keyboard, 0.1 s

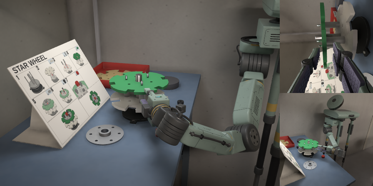R 22 385 872, -23 6 97, -2 100 -7, 28. Base. Camera 1380, -1 39 92, 100 1 0

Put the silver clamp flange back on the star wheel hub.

> a9 f4 s5 k6 j1 z2
